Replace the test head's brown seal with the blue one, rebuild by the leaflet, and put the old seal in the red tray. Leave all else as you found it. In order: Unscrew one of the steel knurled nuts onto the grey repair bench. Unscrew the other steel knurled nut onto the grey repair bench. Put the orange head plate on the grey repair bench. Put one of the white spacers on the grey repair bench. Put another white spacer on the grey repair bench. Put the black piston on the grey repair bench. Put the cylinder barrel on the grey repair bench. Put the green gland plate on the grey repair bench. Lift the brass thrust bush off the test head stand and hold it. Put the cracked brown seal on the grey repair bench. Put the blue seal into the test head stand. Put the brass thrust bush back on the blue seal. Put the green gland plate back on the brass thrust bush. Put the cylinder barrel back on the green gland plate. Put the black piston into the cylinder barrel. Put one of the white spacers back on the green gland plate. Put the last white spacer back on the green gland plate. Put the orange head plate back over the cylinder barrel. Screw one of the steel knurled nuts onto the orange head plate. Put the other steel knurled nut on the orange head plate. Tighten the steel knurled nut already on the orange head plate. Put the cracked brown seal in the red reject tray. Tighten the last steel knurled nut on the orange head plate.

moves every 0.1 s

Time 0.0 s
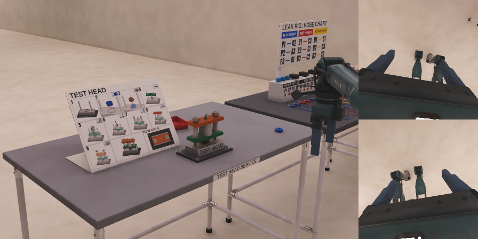C517 R671609597500600500559500581110e737567629 L599603525500600500560500580110e605559451

hold
R500498500 L500498500
R500492500e500492500 L500492500e500492500
R500484500e500483500 L500484500e500483500
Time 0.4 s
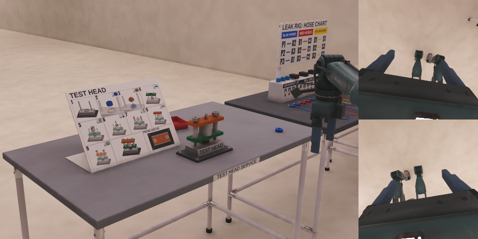C517 R671606597500600500559500581110e737566629 L598600525500600500560500580110e605558451

R500478500e500478500 L500478500e500478500
R500474500e500477499 L500474500e501477501
R500476500e500479500 L500476500e500479501
R500478500e500479500 L500478500e500479500
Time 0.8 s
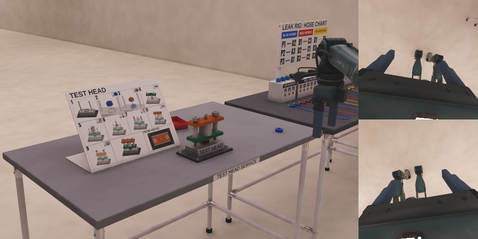C517 R671596597500600500559500581110e737556629 L599589525500600500560500580110e605548451

R500479500e500479500 L500479500e500479500
R500480500e500480500 L500480500e500480500
R500482500e500481500 L500481500e500481500
R500483500e500482500 L500482500e500481500
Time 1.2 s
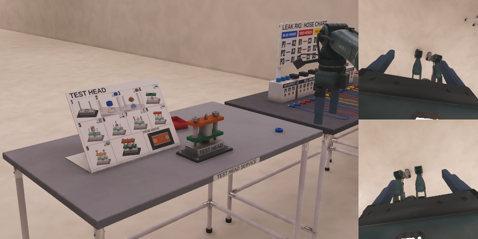C517 R671587597500600500559500581110e737547629 L599580525500600500560500580110e605539451

R500486500e500483501 L500486500e499482499
R500493500e501489501 L500493500e499489499
hold
L500501500
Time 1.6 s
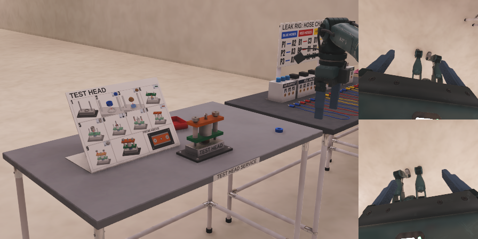C517 R671584597500600500559500581110e737542629 L598578525500600500560500580110e605534451

hold
hold
R500499500
B503501499
B510503498
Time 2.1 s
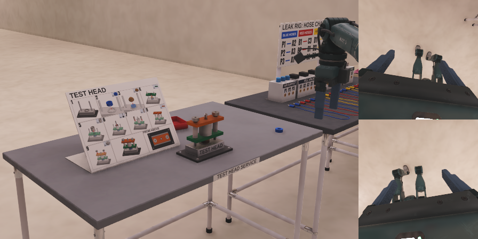C517 R671584597500600500559500580110e737542629 L598578525500600500560500580110e605535451

B518505496
B526506494
B533508492
B540510491
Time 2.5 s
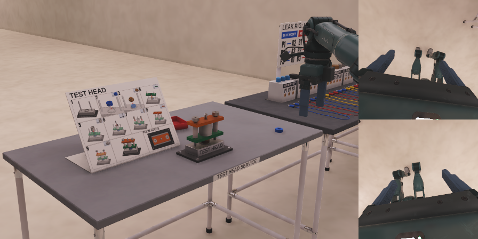C517 R664584601500600501560500580110e729542633 L590578530500600500561500579110e593535457

B546512490
B552514488
B556515487
B560515486
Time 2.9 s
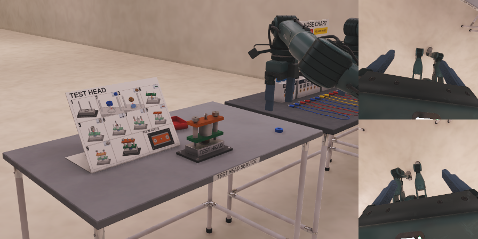C517 R644584613500600501564500577110e712542641 L568578545500600500564500577110e570535471

B563516486
B566517485
B567517485
B567517484
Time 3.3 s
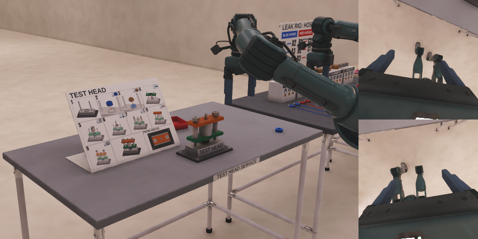C517 R621584628500600500567500574110e691542653 L542578563500600500568500574110e542535489

B566517485
B564516485
B562515486
B558515487
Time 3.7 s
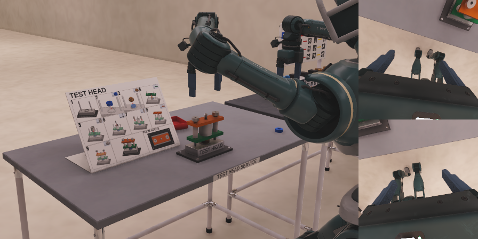C517 R600584643500600500570500571110e671542666 L518578583500600500571500570110e514535509

B553514488
B548512488
B543511490
B536510492
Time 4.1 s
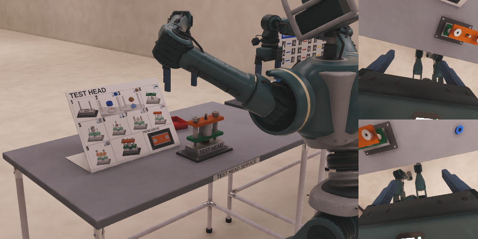C517 R584584656500600500573500569110e656542676 L500578599500600500574500568110e493535525

B529508493
B521505495
B513503497
B506502499
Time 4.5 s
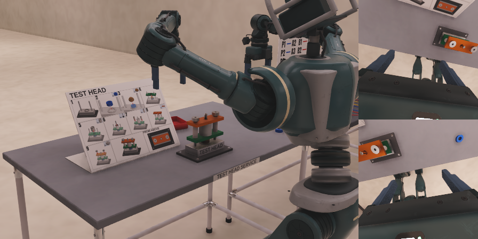C517 R577584662500600500574500567110e649542681 L492578606500600500575500567110e484535532

hold
hold
hold
hold
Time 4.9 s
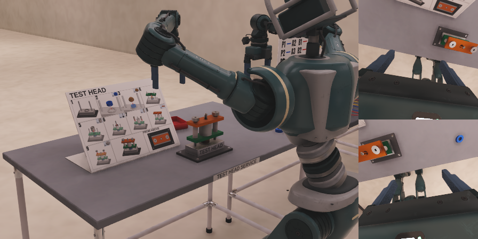C517 R577584662500600500574500567110e648542681 L492578606500600500575500567110e484535532

hold
hold
hold
R500505506500514500460 L506505508500516500460
R499511511500529500460 L513509516500533500460
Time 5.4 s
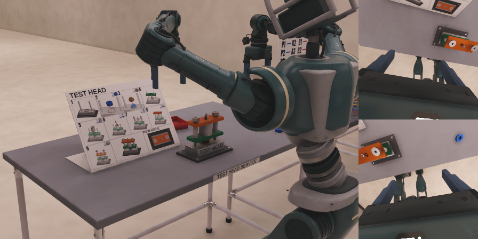C517 R577585663500600501579500561110e649543681 L493578607500600500581500559107e484535534

R499513513500536500460 L516511520500544500460e498505520
R499512511500539500460 L515512519500550500460e499505521
R499510509500540500460 L513511516500553500460e498508519
R499510509500540500463 L512510515501553500466e498509518
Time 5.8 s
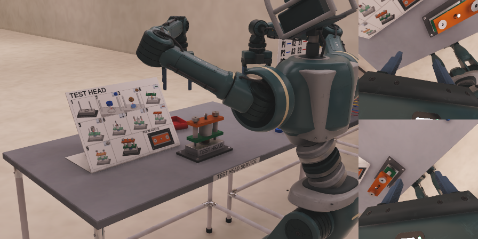C517 R576590668500600500599500515079e650543681 L499583614500600500600500500075e483538543

R499510509500540500500 L512510515501553500500e498510517
R499509508500540501500 L512510514500553500500e499510517
R499509507500540500500 L511510514500553500500e500509517
R500509507500540500500 L510510513500554500500e500509516
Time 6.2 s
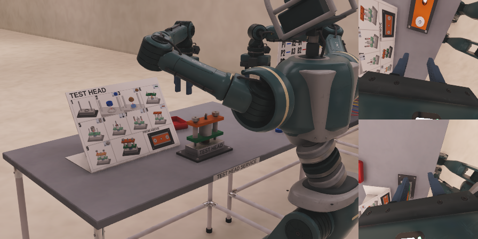C517 R576594672500600500585500448046e650543681 L505588621500600500561500421046e482542550

R500509507501540500500 L510511513500554500500e499511514
R499510506500540500500 L511511513500553500500e500511516
R499510506500540500500 L510511513501553500500e501510515
R500511506500540500500 L510512513501553500500
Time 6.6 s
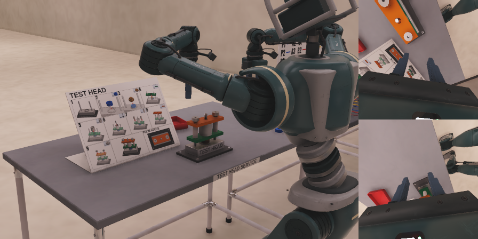C517 R576599675500600500540500408046e650543681 L510593627500600500483500401046e483547557

R500511506500540500500e500498499 L510514512500553500500
R499512506500541500500e499497499 L511515512500553500500
R499513505500541500500e499499500 L511517513501554500500
R500514505500539500500e499500500 L510519513501552500500
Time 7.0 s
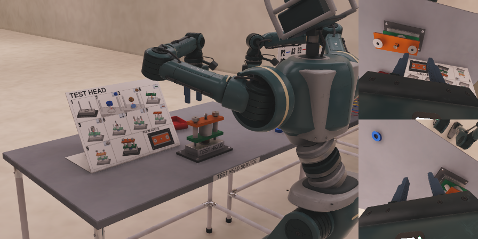C517 R576604677500600500479500402046e650542681 L514599633500600500417500445046e484553564

R500515504501536500500 L508521510500545500500
R500515503501531500500 L505521507500535500500
R500510501500518500500 L502513503500520500500
R500503500
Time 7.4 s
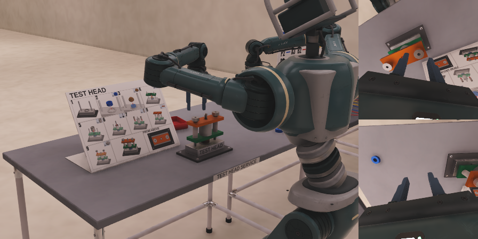C517 R576610678500600500439500421046e650543681 L517607636500600500400500494046e484558568

L500500500501501500500
hold
L500500500
L500501500500501500500
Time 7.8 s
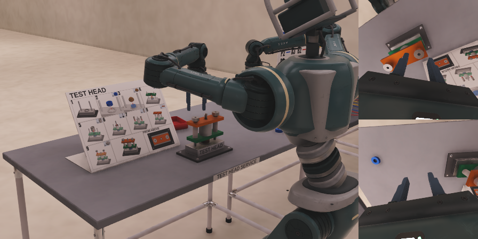C517 R576610678500600500439500421046e650543681 L517607636500600500400500495046e484558568

L499507500500506500500
L498515501500512500500e499505500
L498518501500515500500
L499518500500516501500
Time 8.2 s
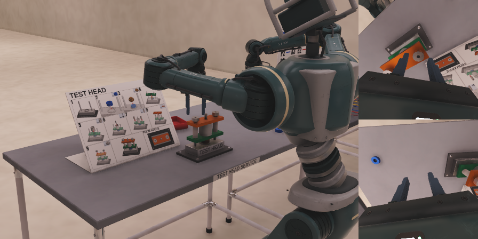C517 R576610678500600500439500421046e650543681 L516613636500600500401500511046e484561568

L499515500500513501500
L500511500500510500460
L500506500500506500460
L500502500500502500460
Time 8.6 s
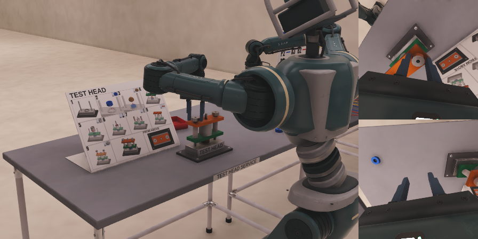C517 R576610678500600500439500421046e650543681 L516617636500600500403500526036e484563568

hold
hold
hold
R500500500500503500500 L500500500500495500500
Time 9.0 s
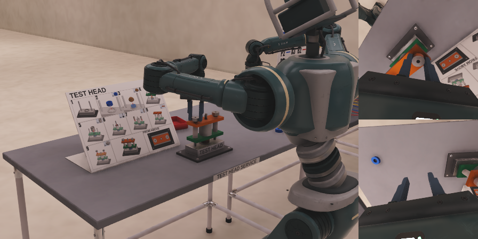C517 R576610678500600500439500421046e650543681 L516618636500600500404500527029e484563568

R500500500500518500500 L500500500500475500500
R500500500500533500500 L500500500500452500500e500496499
R500500500500540500500 L500500500500443500500
R500500500500541500500e499493497 L500500500500441500500e501495500
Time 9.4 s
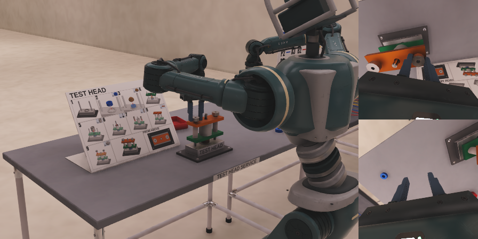C517 R576610678500600500408500460046e649542680 L516618636500600500409500458028e484563568

R500500500500541500500 L500500500500440500500
R499500500500541500500e500502501 L500500500500441500500
R500500500500541500500 L500500500500441500500
R500500500500541500500 L500500500500441500500e501494500
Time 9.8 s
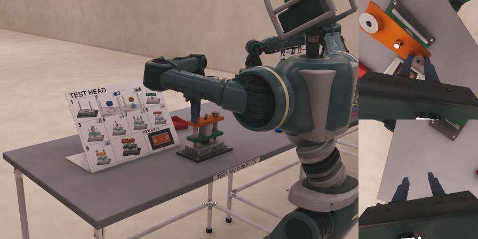C517 R576610678500600500402500521046e649541680 L516618636500600500477500403028e484561568

R500500500500541500500 L500500500500441500500
R500500500500538500500 L500500500500441500500
R500500500500523500500e501502501 L500500500500441500500e501494499
R500500500500508500500 L500500500500442500500
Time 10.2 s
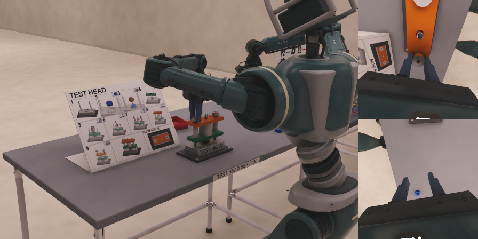C517 R575610678500600500420500560046e649540680 L516618636500600500553500415028e484559568

L500500500500442500500
L500500500500441500500e501494500
L500500500500441500500
L500500500500441500500e501493499
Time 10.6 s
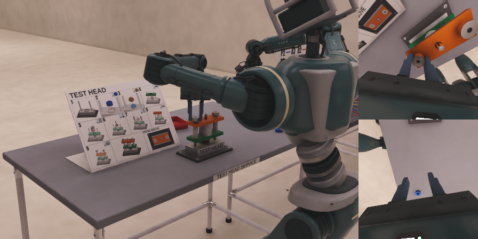C517 R576610678500600500421500561046e649541680 L516618636500600500599500488028e485556568

L500499500500441500500
L500499500500441500500
L500499500500441500500e502492500
L500499500500441500500
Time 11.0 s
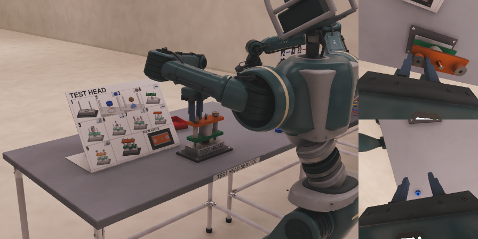C517 R576610678500600500421500561046e649541680 L516617636500600500563500578028e485554568

L500499500500441500500e503491501
L499499500500442500500
L500499500500442500500
L500499500500441500500e503490500
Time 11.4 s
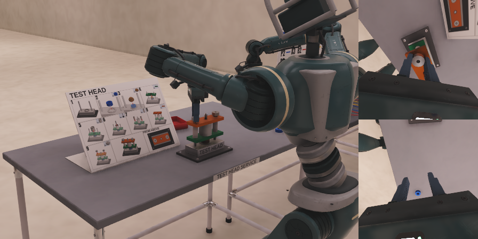C517 R576610678500600500421500561046e649541680 L516617636500600500479500598028e486551568

L500499500500441500500
L500499500500445500500
L500499500500466500500
L500499500500488500500
